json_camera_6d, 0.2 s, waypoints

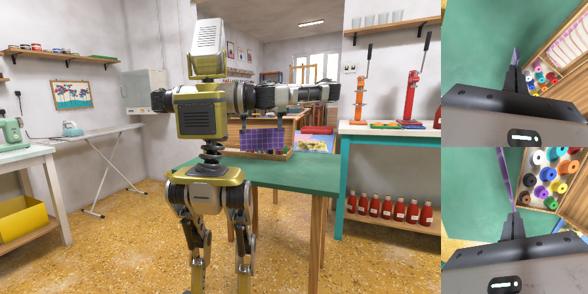R 329 -106 1243, 6 96 27, 6 -27 96, 2. L 132 -96 1260, 6 96 27, 6 -27 96, 2. Base. Camera 399, -5 -97 -23
{"right": {"position": [0.329, -0.106, 1.243], "rotation": [-0.996, 0.043, 0.075, 0.061, -0.269, 0.961], "gripper": 0.002}, "left": {"position": [0.132, -0.096, 1.260], "rotation": [-0.996, 0.047, 0.070, 0.055, -0.272, 0.961], "gripper": 0.002}, "base": [0.000, 0.000, 0.000]}

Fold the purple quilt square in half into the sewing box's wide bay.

{"right": {"position": [0.300, -0.108, 1.255], "rotation": [-0.992, 0.038, 0.118, 0.102, -0.295, 0.950], "gripper": 0.001}, "left": {"position": [0.105, -0.100, 1.281], "rotation": [-0.992, 0.033, 0.118, 0.103, -0.292, 0.951], "gripper": 0.002}, "base": [0.000, 0.000, 0.000]}
